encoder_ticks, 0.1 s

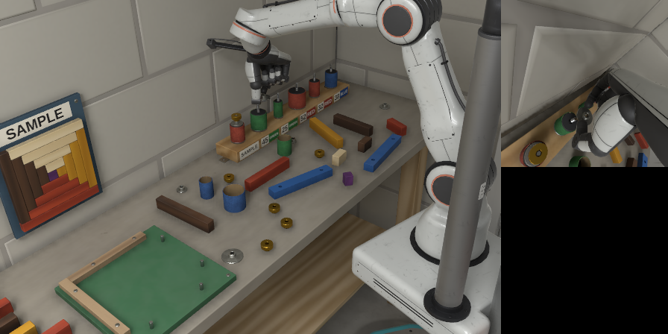R joints -16 18 90 -60 73 64, 689 61 128, 0 0 -100, 61 -79 0, 18, tips 24 39 154, 24 93 156, 9 64 89, -15 61 79, -31 60 72. Torso joints 410. Base. Camera -517 894 832, 71 -46 -54, -57 -82 -5
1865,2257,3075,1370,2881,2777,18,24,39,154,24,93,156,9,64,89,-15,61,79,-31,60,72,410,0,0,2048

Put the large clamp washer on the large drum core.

1863,2261,3071,1369,2883,2778,3,25,48,151,25,85,153,9,64,89,-15,62,79,-31,60,72,410,0,0,2048
